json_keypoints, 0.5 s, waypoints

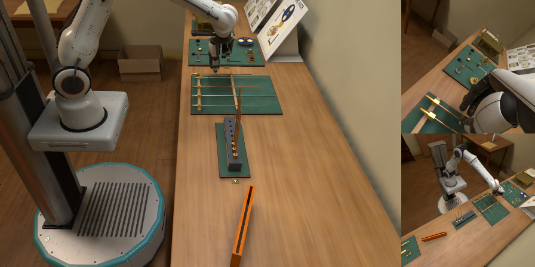R 554 345 59, 2 -3 -100, -4 100 -3, 9, tips 21 52 176, 33 82 178, 9 81 178, -14 57 94, -31 56 84. Base. Camera 497 -870 743, 0 74 -67, 100 1 1
{"arm": {"points": [551.3, 348.7, 178.6, 554.4, 330.7, 59.2, 553.3, 359.2, 58.2], "thumb": [21.0, 51.7, 176.0], "index": [33.3, 81.6, 178.0], "middle": [8.9, 81.4, 177.6], "ring": [-13.9, 56.9, 93.7], "little": [-30.5, 56.0, 84.1]}, "base": [0.0, 0.0, 0.000]}

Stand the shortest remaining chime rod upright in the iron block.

{"arm": {"points": [549.2, 344.7, 150.1, 551.8, 330.2, 30.1, 550.4, 358.8, 30.1], "thumb": [21.2, 51.9, 176.1], "index": [33.3, 80.2, 178.0], "middle": [8.9, 80.9, 177.6], "ring": [-13.9, 57.0, 93.2], "little": [-30.2, 56.0, 84.2]}, "base": [0.1, -0.1, 0.000]}
